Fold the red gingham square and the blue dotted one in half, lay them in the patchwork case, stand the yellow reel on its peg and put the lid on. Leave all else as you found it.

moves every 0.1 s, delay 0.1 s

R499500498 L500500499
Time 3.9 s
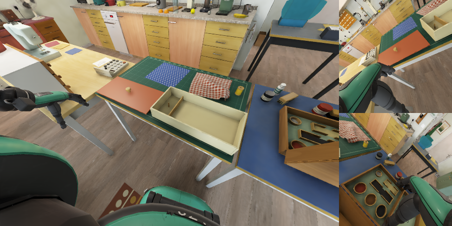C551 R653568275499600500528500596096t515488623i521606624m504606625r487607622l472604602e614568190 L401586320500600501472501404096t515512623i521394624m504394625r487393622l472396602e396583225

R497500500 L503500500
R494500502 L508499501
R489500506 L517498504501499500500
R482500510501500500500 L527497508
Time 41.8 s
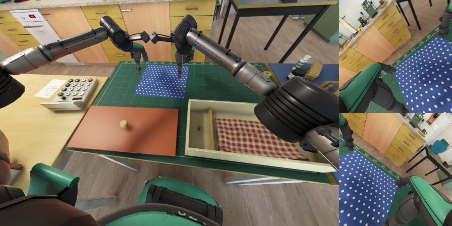C556 R510586373500600500517500598096t515489623i524604625m506605625r490540566l479539559e556546277 L460586382500600500482500402096t515510624i524396625m507396625r490459566l478461560e399533292

R502524500e495500500 L501525501
R502525499e493501500 L502526500501500500500
R502522499e492502499 L501522499
R501516498e492501500 L500516499
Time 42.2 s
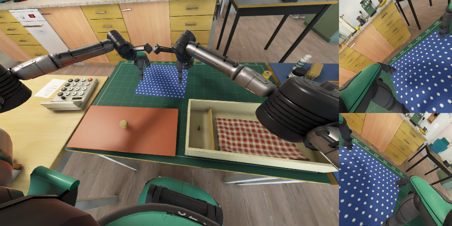C556 R511596374501600501518499598096t515489623i524604625m506605625r490540566l479539559e556546277 L460596383501600501482501402096t515510624i524396625m507396625r490459566l478461560e399536292

R500511497e493500500 L500511499
R500506497e493499500 L500507499
hold
hold
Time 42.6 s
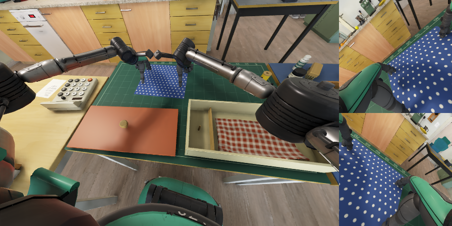C556 R511600374500600501519499598096t515489623i524604625m506605625r490540566l479539559e556546277 L460600384501600501482501402096t515510624i524396625m507396625r490459566l478461560e400538292

R500500498
hold
hold
R500501497 L500501498
R500504497 L500505498
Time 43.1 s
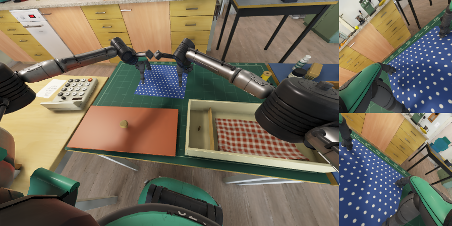C556 R511600374500600501518499598096t515489623i524604625m506605625r490540566l479539559e556546277 L460600384501600501482501402096t515510624i524396625m507396625r490459566l478461560e400538292

R500509497 L500510498
R500512497 L500512499
R501514497 L499514499
L499515499
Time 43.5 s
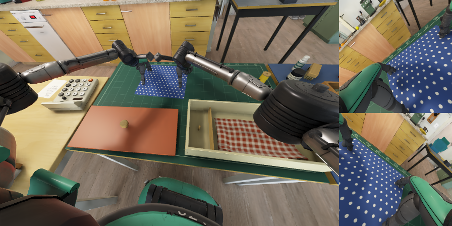C556 R511602375500600502518497598096t515490623i524604625m506605625r490540566l479539559e555548278 L460602385501600502482502402096t515511623i524396625m506396625r490459566l478461560e401539294

R501514498
Rm501499501 L499515498m500499501
Rt500506502i500495501m501496501 Lt501494502i500505501m500504501
R501513498t500508501i500493501m500494501 Lt501492501i500507501m500506501
Lt501495501i500506500
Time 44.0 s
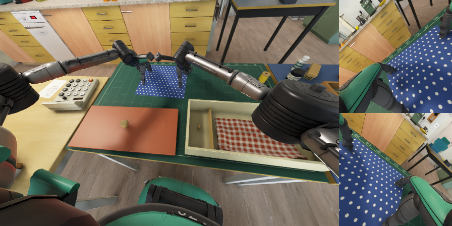C556 R511602376500600502518498598096t515491624i524601625m506605625r490540566l479539559e554548279 L460602385501600502482502402096t514511623i524399625m506396625r490459566l478461560e401539295

Ri500496500 L498514499i500504500
R501512498t500509501i500495500m501493501 Lt501489502i500505500m501507501
Rt500504501m501498501 Li500506500
Ri500495500 Lt501493502
Ri500494500 Li500506500m500502501
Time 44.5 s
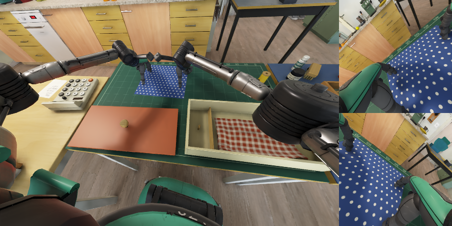C556 R511602375500600502518498598095t515491623i524596625m506607624r490540566l479539559e555548278 L460602385501600502482503402096t514512623i524405625m506396624r490459566l478461560e401539294

R501513499i500494500 L499514498i500507501
Ri500493500 L499514498i500507501
Ri500493500 Lt501494502i500507501
Ri500493501 Li500506500
Ri500492501 Lt501493502i500501500
L499515498t501489503i500503501m500504501r500500499l500500499
Ri500499500 Lt501484503i499505501m500507501r500500497l501500498
Rt500510502i499497500m500496501r500500499 Lt501481504i499507501m500508501l501499497
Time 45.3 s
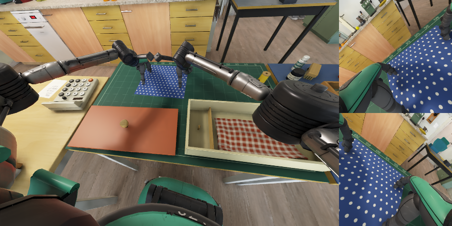C556 R511602376500600503519497598093t515490623i524590625m506605625r490540566l479539559e555548278 L460602385501600502482503402095t514512623i524407625m506397625r490459566l478461559e401539294

Rt500515503i499494500m500494501r500500497l500501498 Lr500500497
Rt501518503i499492500m500492501l501500497 Lr500500497l501500497
Rr500500497l501501497 L498514499r500500497l500500498
R501514499r500500497l501501498 Lr500500497l500500498
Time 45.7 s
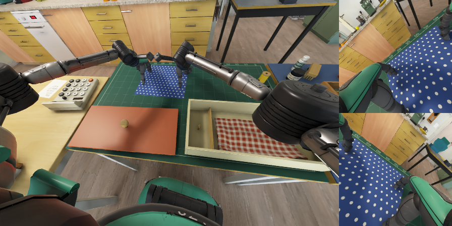C556 R511602375500600502518498598092t515491623i524590625m506606625r490540564l479539557e555548279 L461602385501600502482502402093t514511623i523407626m506397625r490459562l479460556e401539294

Ri500494501r500500497l500500498 Lr500499497l500500498
Rr500500497l500500498 Ll500499498
Rr500500497l500500498 Lr500499497l500499498
Rm501493501l500501498 L499515500
